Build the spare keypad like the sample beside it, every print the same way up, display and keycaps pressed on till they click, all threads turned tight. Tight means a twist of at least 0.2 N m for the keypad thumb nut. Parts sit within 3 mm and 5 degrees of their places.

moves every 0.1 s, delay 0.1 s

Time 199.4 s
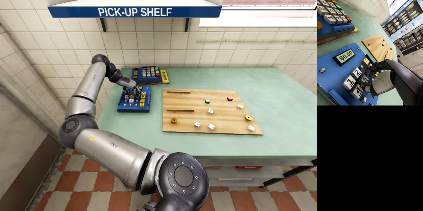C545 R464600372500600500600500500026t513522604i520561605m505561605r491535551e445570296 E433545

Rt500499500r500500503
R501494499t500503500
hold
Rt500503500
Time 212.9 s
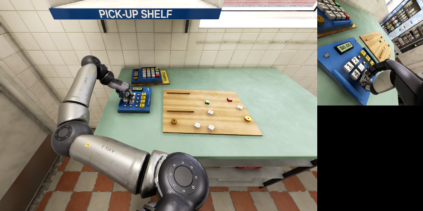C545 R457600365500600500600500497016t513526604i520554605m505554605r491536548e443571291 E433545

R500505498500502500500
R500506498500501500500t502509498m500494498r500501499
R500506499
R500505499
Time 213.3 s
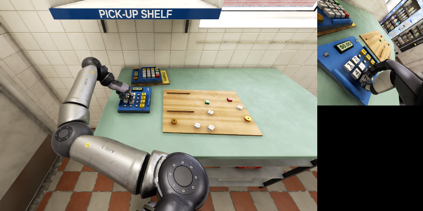C545 R457601365500600500600500496016t513525604i520554605m505554605r491536547e443571291 E433545

hold
hold
hold
Rt500506498i500498499m500498499
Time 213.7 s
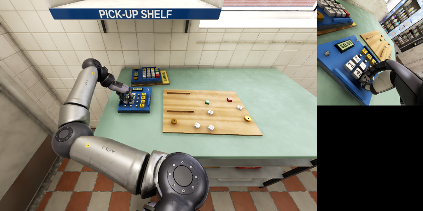C545 R456602365500600500600500496016t514525605i520553605m505553605r491537547e443572291 E433545

R500501499t500501500i500501500m500500501
Rt500499500i500502500m500502500
R501500499t500497500i500503500m500503500
Rt500497500i500505500m500505500
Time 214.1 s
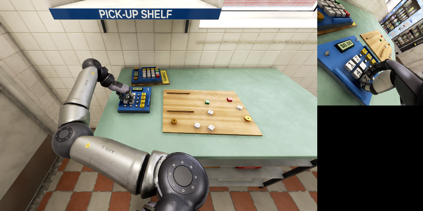C545 R456602365500600500600500496018t513523605i520554605m505554604r491537547e443572291 E433545

R501498499t500495500i500507501m500507501r500499502
R501495499i500509501m500509501r500499504
R501492499i500510501m500509502r500499504
R502490499t499499500i500509501m500508502r500499505
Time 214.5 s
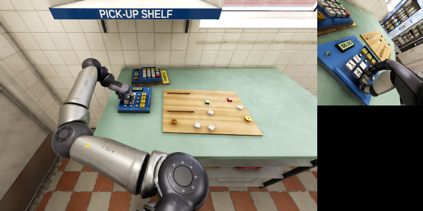C545 R456602365500600500600500496028t513518605i519557605m505560604r491535549e443572291 E433545

R501489499i500505501m500503501r500499504
R501491499i500498500m500498500r500499504
hold
hold
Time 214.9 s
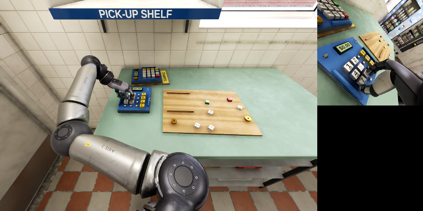C545 R457599365500600500600500496032t512518605i520563605m505563606r491534555e443570291 E433545

Rm500498500
Ri500499500
hold
R498499498500499500500
R490500497500494502500
R481501497500489504500
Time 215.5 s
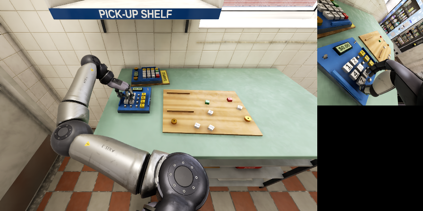C545 R457599365500600500600500496031t512518605i520561605m505561606r491534555e443570291 E433545

R482504497500490504500
R488507498
R495508499
R499507499
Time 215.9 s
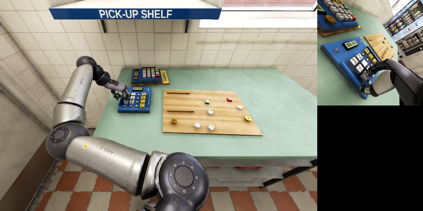C545 R452600364497600500600503505031t512518605i520561605m505561606r491534555e443570289 E433545

R500503499500503500500e501506502
R500503499500506500500m500501500
R500503500500507500500
R500504500
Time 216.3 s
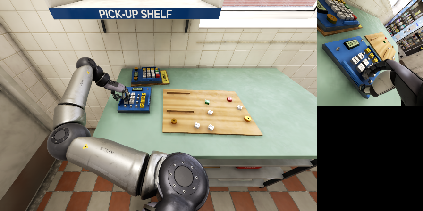C545 R451601365497600500600503504030t512518605i520561605m505560605r491534555e443570290 E433545

R500507499
R500510499
R499515499
R499519499499500501500i501502501m500502501
